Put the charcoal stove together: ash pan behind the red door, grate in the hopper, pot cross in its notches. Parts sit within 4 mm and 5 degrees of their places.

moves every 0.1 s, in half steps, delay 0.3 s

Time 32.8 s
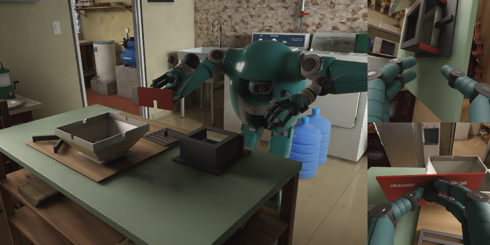C520 R480569532447531421417500556011t500487644i512515646m488514646e483600629 L577597514417547470527582551036t500527646i512474647m488474647e699566547

R600512481498504499500e555502448
R600512481499504502500e558500451
R598514482499504502500e562500454
R598516482
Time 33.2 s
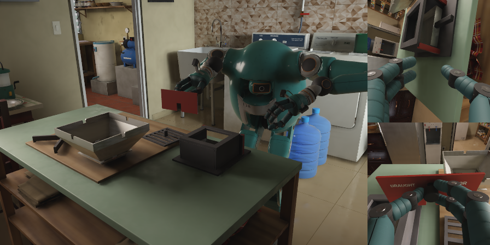C520 R502571528444530423419500559011t500487644i512515646m488514646e494601617 L577597514417547470527582551036t500527646i512474647m488474647e699566547

R596520482498502499500e584522464
R587524483498502501500e595536475
R576528485499502502500e592538489
R552528491e570534500
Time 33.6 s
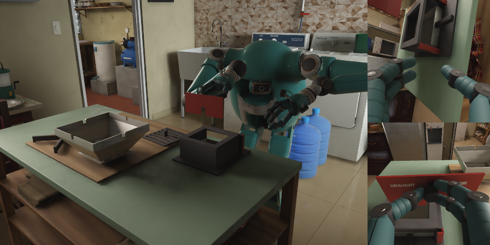C520 R521574524442529424420500560011t500487644i512515646m488514646e508601607 L577597514417547469527582551036t500527646i512474647m488474647e699566547

R528528495e547532510
R511516499
R502504501498500499500
hold
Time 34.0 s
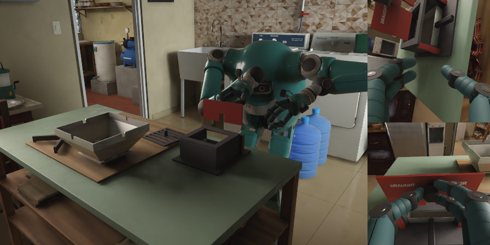C520 R538580521441528425421500562011t500487644i512515646m488514646e527609604 L578597514417547470527582551036t500527646i512474647m488474647e699566547

hold
R500504500502502501500e510504501
R502510501504502501500e518508503
R501512502506502500500e520510503
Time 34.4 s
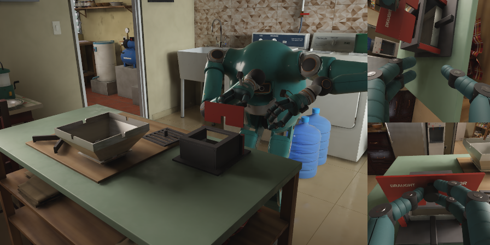C520 R539582521441528425421500562011t500487644i512515646m488514646e530612605 L577597514417547470527582551036t500527646i512474647m488474647e699566547

R498512501504502499500e518510503
R499512498502502501500
R495512495
R495512495
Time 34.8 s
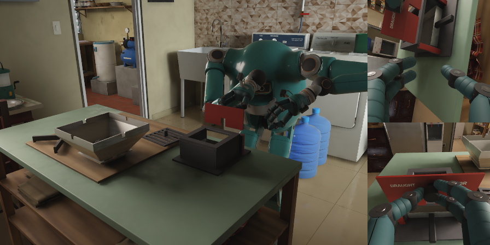C520 R539584521440531426422498563011t500487644i512515646m488514646e533613606 L578597514417547470527582551036t500527646i512474647m488474647e699566547

R495516495
R497524497
R500536500
R502546501
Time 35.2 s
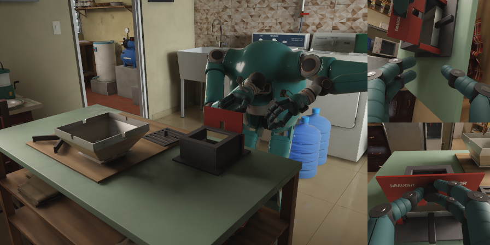C520 R538587520439531427423498564011t500487644i512515646m488514646e534615607 L577597514417547470527582551036t500527646i512474647m488474647e699566547

R499550502e494520521
R499548502e493518519
R502544501e497518518
R502536501e500514515
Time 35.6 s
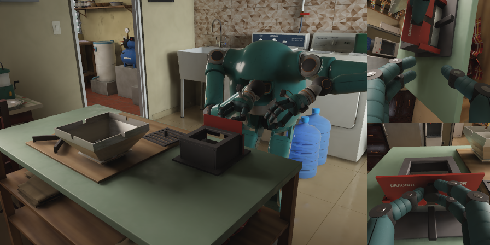C520 R538596520439531427423498564011t500487644i512515646m488514646e534619610 L578597514417547470527582551036t500527646i512474647m488474647e699566547

R499524502
R499512502
hold
hold
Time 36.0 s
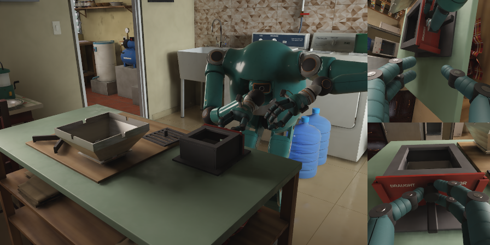C520 R538605520439531427423498564011t500487644i512515646m488514646e533622614 L578597514417547470527582551036t500527646i512474647m488474647e699566547

Rt500515494i500487495m500487495
R502498501t500499500i500499500m500499500
Rt500499500i500501500m500501500
R501498502t500498500i500503500m500503500
Rt500498499i500504499m500504499
R503498503t500492500i500508500m500508500 L500498500
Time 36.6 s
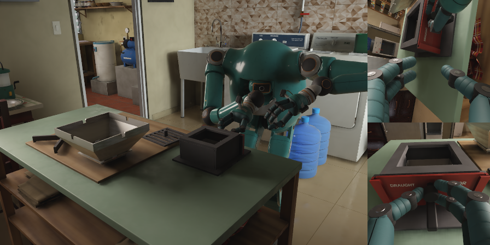C520 R538606520439531427423498563014t500485645i512516647m488515646e533623615 L577597514417547470527582551036t500527646i512474647m488474647e699566547

R513492514t500489500i500508500m500511500 L500490500
R522484526m500508500 L500480500
R529464532m500504500 L500470500
R529442532e538496489 L500464500
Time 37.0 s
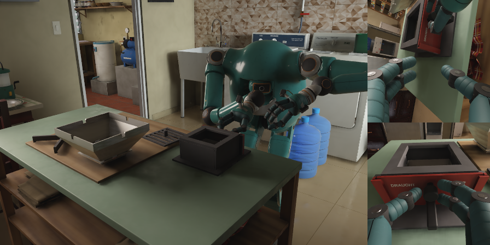C520 R538605520439531427423498563022t500481645i512521646m488519646e533623615 L577597514417547470527582551036t500527646i512474647m488474647e699566547

R516426517e542488480 L502462501
R500424500e541478476 L502466501
R493438494e527476476 L500474500
R493460494500500500500 L498482499
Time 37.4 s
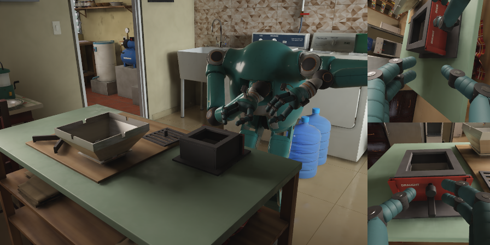C520 R544598527439531427423498563037t500472645i512526646m488527646e538623614 L577591514417547470527582551036t500527646i512474647m488474647e699562547

R497480495 L500492500
L500496500
hold
hold
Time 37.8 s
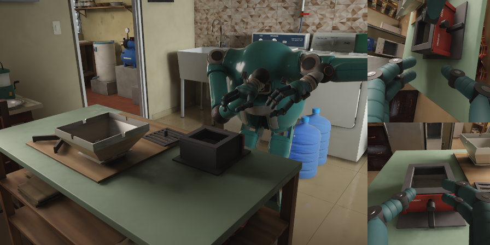C520 R543584527439531427423498563038t500472645i512526646m488527646e544619609 L577585514417547470527582551036t500527646i512474647m488474647e699559547

hold
hold
R500502500
hold
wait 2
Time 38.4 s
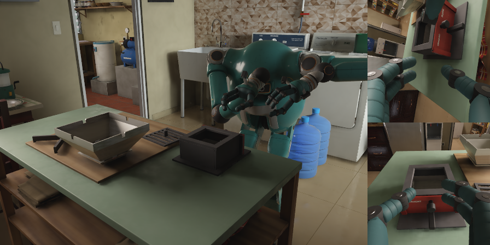C520 R543583526439531427423498564038t500472645i512526646m488527646e544618609 L578584514417547470527582551036t500527646i512474647m488474647e699558548

B502498498
B506493493
B512485487
R494502498 B518478480
B522472475
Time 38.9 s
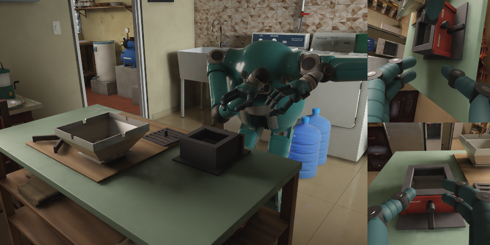C520 R543584527439531427423498564038t500472645i512526646m488527646e543619609 L577584514417547470527582551036t500527646i512474647m488474647e698559547

B524469473
B525468472
B525469472
B522472475
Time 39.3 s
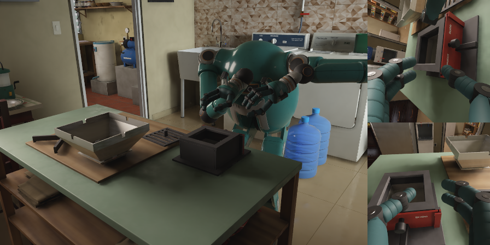C520 R520584529434531431427498569038t500472645i512526646m488527646e529619611 L554584514415547476531582549036t500527646i512474647m488474647e681558541

B517478480
B512485486
B506493493
hold
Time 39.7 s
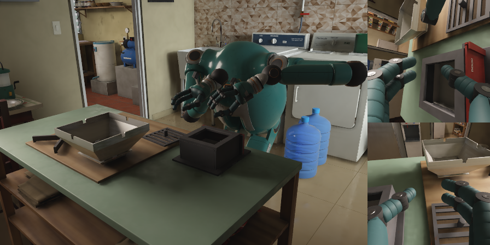C520 R493584535429531437433498574038t500472645i512526646m488527646e508619616 L525585517414547482535581546036t500527646i512474647m488474647e653559533

hold
hold
hold
hold
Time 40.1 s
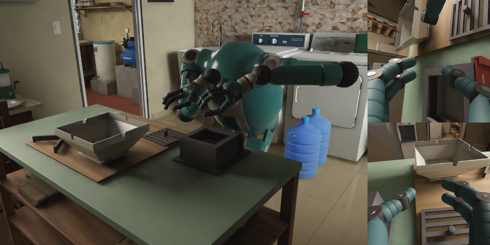C520 R487584536428531438435498576038t500472645i512526646m488527646e502619618 L519584518413547484536582546036t500527646i512474647m488474647e644559531

hold
hold
R490496499 L483496495504494501500
R478494498502498499500 L465494491510488503500
R466492497503498497500 L454494486514482504500
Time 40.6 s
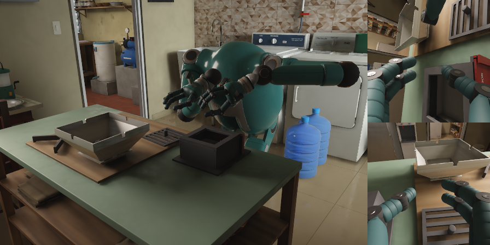C520 R488584536428531438435498576038t500472645i512526646m488527646e502619618 L519584518413547484536582546036t500527646i512474647m488474647e645558531

R458488495503498495500 L451492483517478505500
R450486495506498493500 L450492485519474505500
R441486495506498493500 L452492485521472506500
R437486494506498493500e464482495 L454492488521472506500
